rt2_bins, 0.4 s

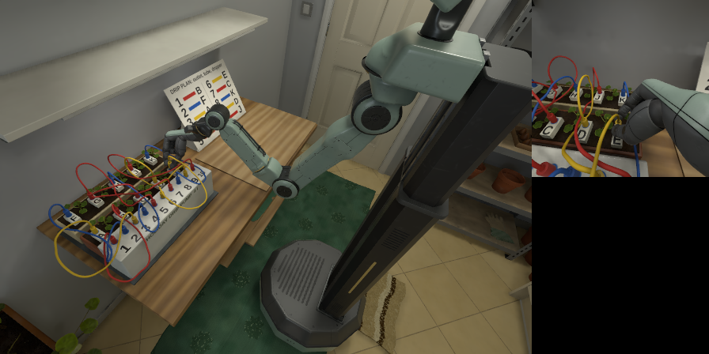R 669 193 940, 7 53 -85, 98 -18 -3, 0, tips 19 42 149, 24 67 150, 8 54 76, -13 52 67. Base. Camera 84 674 1613, 27 -64 -72, -88 -46 9

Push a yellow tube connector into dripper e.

0 128 127 121 130 129 128 255 131 147 115 132 109 114 128 128 128 128 128 129 128 128 128
